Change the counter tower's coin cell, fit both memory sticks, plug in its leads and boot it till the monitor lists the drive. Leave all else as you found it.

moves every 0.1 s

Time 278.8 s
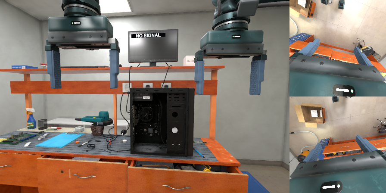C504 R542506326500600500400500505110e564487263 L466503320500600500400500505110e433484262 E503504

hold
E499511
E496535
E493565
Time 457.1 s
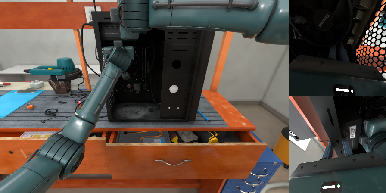C528 R477497379472500596500600500030e562503295 L467527411483500599401501483010e446573305 E500529

hold
L504495499
hold
R501498497
hold
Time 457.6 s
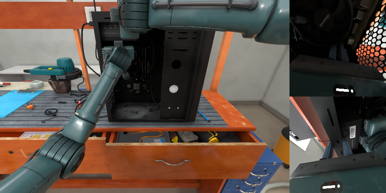C528 R477497379472500596500600500030e562503295 L468527411483500599401501483010e446573305 E500529

hold
L503495499501502500500
L502495499501504500500
L502495500501505500500
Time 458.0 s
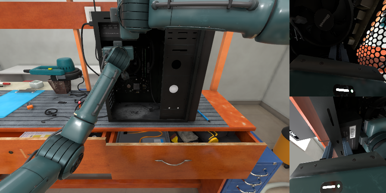C528 R477497379471500596500600500030e561503295 L468527411486500599401501486010e446573305 E500529

R501499497 L502495500502504500500
L501495500502505500500
L501496499502506500500
L501496500502508500500
L501496500503509500500
hold
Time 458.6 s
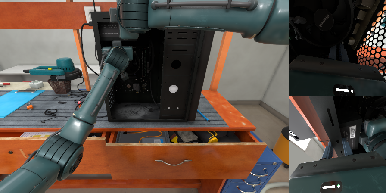C528 R477497379471500596500600500030e561503295 L467527411487499599401501487009e445573304 E500529

L500497501
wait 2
L500498501502505500500e489500501
R501500496 L500499501501502500500
L500499500501499500500
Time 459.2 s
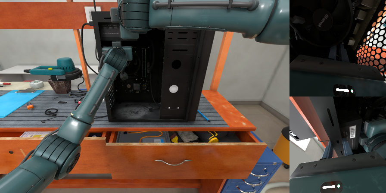C528 R477497379471500596500600500030e562503295 L468527411489498599401501489009e443573305 E500529

L500499501500498500500
L500499502
R501501496
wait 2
R501501495 L500500503501501500500
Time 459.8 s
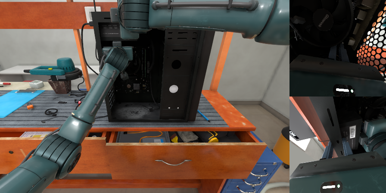C528 R477497379471500596500600500030e562503295 L468527412488499599401501488009e444573305 E500529

R501502495 L500500504501502500500
L500500504500503500500
L500500505500503500500
hold
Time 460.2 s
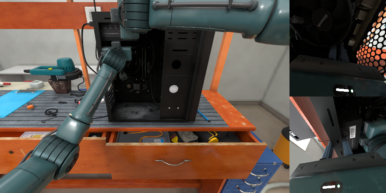C528 R477497379471500596500600500030e562503295 L467527412492498600400501492010e442574305 E500529

L500499504
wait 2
R501501495 L500499503
R501500496 L500499502
R501499497 L500499501
R501498498 L500499500500500500510
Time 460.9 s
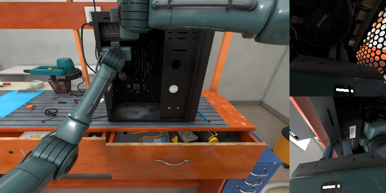C528 R477497379471500596500600500030e561503295 L467527412492498600400501492010e442574305 E500529

L500499500500500500507
hold
hold
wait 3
L500499499500499500500
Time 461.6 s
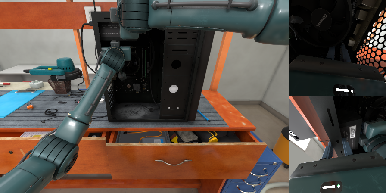C528 R477497379471500596500600500030e561503295 L467527412492498600400501492017e442573305 E500529

L500499499500497500500
L501499499500495500500
L501499499500494501500
L501499498500494500500
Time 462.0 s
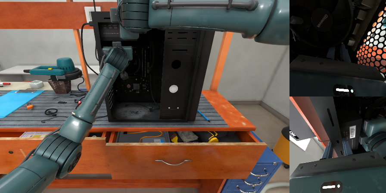C528 R477497379471500596500600500030e561503295 L467527412486498599401501486017e444572305 E500529

L501499496499496500500
L501499495
L502499494
L502500494
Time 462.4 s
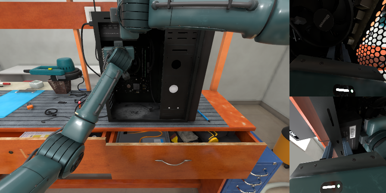C528 R477497379471500596500600500030e561503295 L467527411482499598402500482017e446572305 E500529

L502499493
L501499494
hold
L500499498
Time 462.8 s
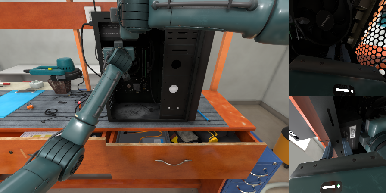C528 R477497379471500596500600500030e561503295 L468527409482499598402500482017e446574304 E500529

hold
hold
L502499491
L504499483
L505499479
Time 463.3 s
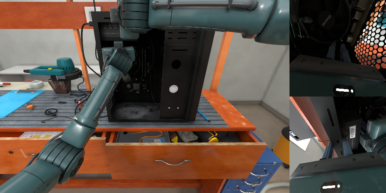C528 R477497379471500596500600500030e561503295 L468527405482499598402500482017e446576304 E500529

L505500478501500500505
L511508475
L516516473
L519523476503499501500
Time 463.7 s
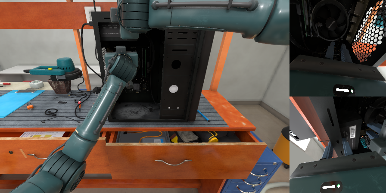C528 R477497379471500596500600500030e561503295 L473531395483499598402501483022e447584300 E500529

L518528481506499501500
L516530485507499501500
L514527488508499502500e497522484
L509516493
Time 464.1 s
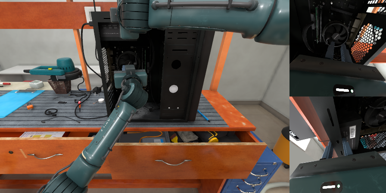C528 R477497379471500596500600500030e561503295 L480543388481488597402501481022e447595292 E500529

L503506498502500501500
L501500499501500500500
hold
hold
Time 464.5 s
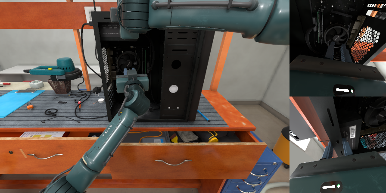C528 R477497379471500596500600500030e561503295 L480545388481486597402500481022e447596291 E500529

L502499497500500506491
L504500495499500514500
L506501493499501522500
L507501491499501529500
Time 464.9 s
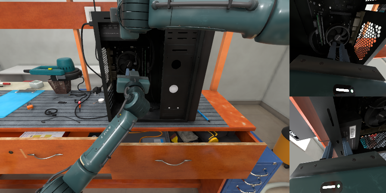C528 R477497379471500596500600500030e561503295 L482545386484484597404481481013e443596291 E500529

L507500490498500533500
L506500491498498535500e475492506
L504500493499497535500e476489507
L501499494499496533500e479488507
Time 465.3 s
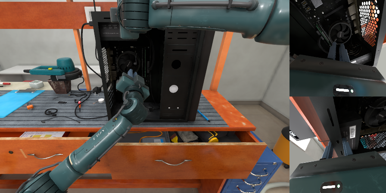C528 R477497379471500596500600500030e561503295 L484546382491480598426436480013e433594294 E500529

L501498494498496534500
L501499495498495535500
L501499495498495535500
L501499495498495534500
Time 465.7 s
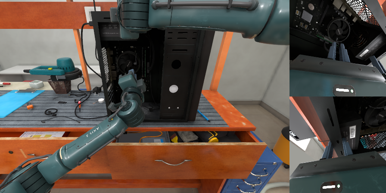C528 R477497379471500596500600500030e561503295 L484545380495479598469407479013e425588296 E500529

L501499494498496534500
L501499495499496535500e483481506
L500499497500494535500e485479507
L500500499500493533500
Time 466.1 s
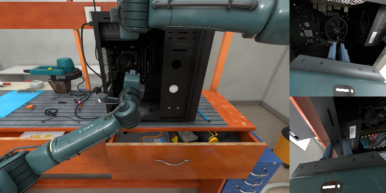C528 R477497379471500596500600500030e561503295 L485545379499479598522404480013e418580299 E500529

L500500502501492533500
L500499504502492535500
L500499503502492533500
L500500503502492533500
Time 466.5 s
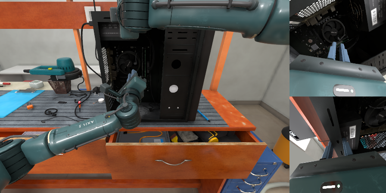C528 R477497379471500596500600500030e561503295 L485546380498476597567428484013e416573301 E500529

L500500504503492534500e496481505
L500499504503491534500e497480505
L501499503502491533500e497481504
L501500504502491532500
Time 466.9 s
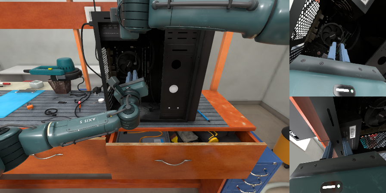C528 R477497379471500596500600500030e561503295 L485546382499472596595471493013e415565303 E500529

L500499506501489533500
L501499507501487533500
L501499509501486531500
L500499510500485530500
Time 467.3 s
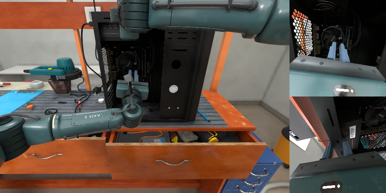C528 R477497379471500596500600500030e561503295 L485546386495468595597519511013e418558306 E500529

L500497510500484531500
L500497510501484531500
L500498510501484530500e517486505
L500498509501485528500e515486504
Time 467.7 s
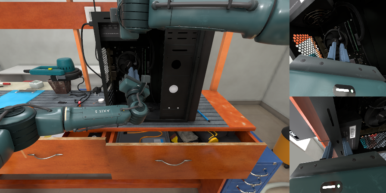C528 R477497379471500596500600500030e561503295 L485546391488463592573560533013e424553308 E500529

Re501498497 L500498507501488522500
L501498505500492516500
L501498502500496508500
hold
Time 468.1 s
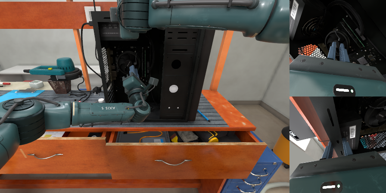C528 R477497379471500596500600500030e561502295 L485545393486459590551575542013e428549309 E500529

hold
L500497506500502500500
L500494513500503501500
L500493513
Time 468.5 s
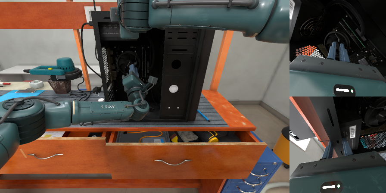C528 R477497379471500596500600500030e561502295 L485544397488459590551576541013e429549309 E500529

L500494510
hold
hold
L501499499
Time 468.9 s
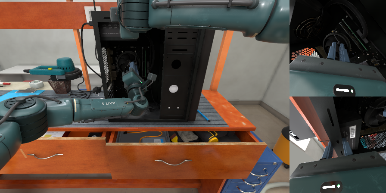C528 R477497379471500596500600500030e561502295 L484542399488459590551576541013e430548309 E500529

hold
L501499499500500500496
hold
L500499499500500500497
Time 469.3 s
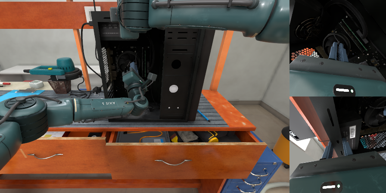C528 R477497379471500596500600500030e561502295 L485542399488459590551576541005e430548309 E500529

hold
hold
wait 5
L502500499502504492500
L502500499503508483500
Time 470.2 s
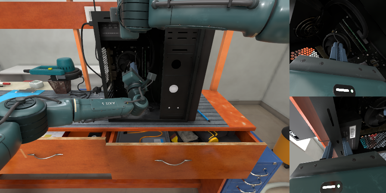C528 R477497379471500596500600500030e561502295 L485542400488459590556573540004e430549309 E500529

L503500499504511478500
L502501500505512475500
L502501500505512474500
L503501499505512474500
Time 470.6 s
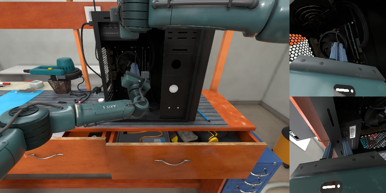C528 R477497379471500596500600500030e561502295 L485543400488457590584544532004e430554309 E500529

L503500499505513474500
L502500499505513473500
L502500499504512473500
L502499499502511474500
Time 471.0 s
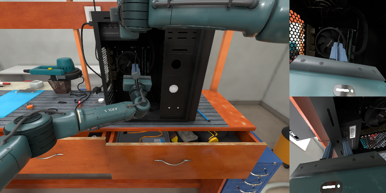C528 R477497379471500596500600500030e561502295 L486543400488456589599505516004e431559308 E500529

L502498498501510474500e504505500
L503498498501509473500
L504498498501510472500
L503498498501510471500
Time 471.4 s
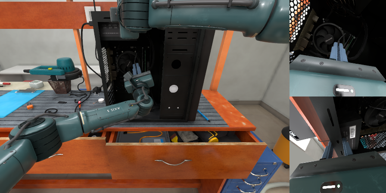C528 R477497379471500596500600500030e561502295 L487543400484461591594465501004e433562308 E500529

L503498498501509472500
L503498498501509473500
L502498498500508472500
L502498498498508471500e503503499
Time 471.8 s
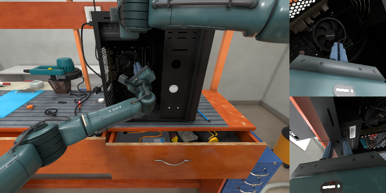C528 R477497379471500596500600500030e561502295 L488542400481468593570429489004e436566307 E500529

L502497498497507472500
L501497499497506473500
L502498499498506473500
L503497498498506473500
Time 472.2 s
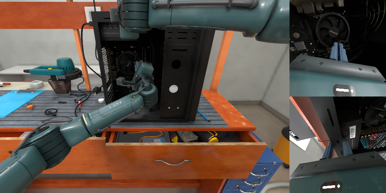C528 R477497379471500596500600500030e561502295 L489541400480480596533406487004e438568307 E500529

L501497498499505472500
L500497499500504471500
L500496499500503471500
L499497499500502471500
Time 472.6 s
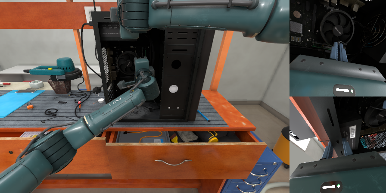C528 R477497379471500596500600500030e561502295 L489540399480490598490401488004e441571306 E500529

L500497499500502470500
L500496499500502470500
L500497499500502473500e507502499
L499497499500501478500
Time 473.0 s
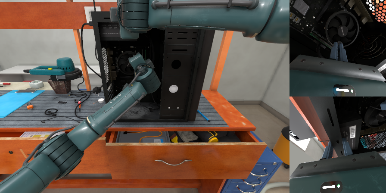C528 R477497379471500596500600500030e561502295 L489539400481499598448415489004e445573305 E500529

L499498499500500487500
L500500499500500496500
hold
hold
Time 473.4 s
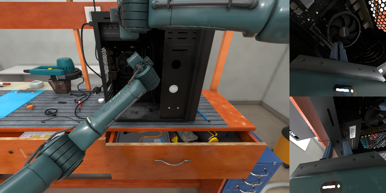C528 R477497379471500596500600500030e561502295 L489538400482501598438422489004e446573305 E500529

L500500498500500501510
hold
L499500499
hold
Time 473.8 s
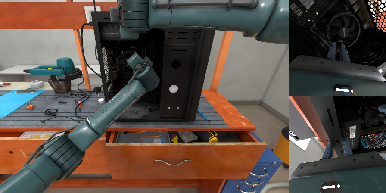C528 R477497379471500596500600500030e561502295 L489539400482501598438422489014e446573305 E500529

L501499498
L502499494
L503499489
L502499487
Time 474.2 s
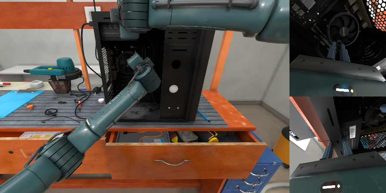C528 R477497379471500596500600500030e561502295 L489539397482501598439422489014e446574304 E500529

L502499487
L502499492
hold
hold
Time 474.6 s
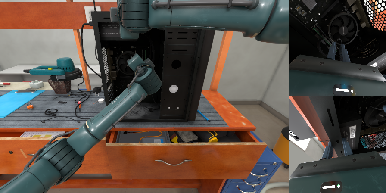C528 R477497379471500596500600500030e561502295 L490539394482501598439422489014e445576304 E500529

hold
L498500497499499508506
L496500495499499518500
L494501494499500524500
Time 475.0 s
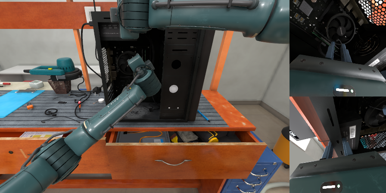C528 R477497379471500596500600500030e561502295 L488539393481498598453412490020e443575304 E500529

L493502493498500528500
L492502492498499532500
L492502492498499533500e475492502
L493503492498500533500e474489502
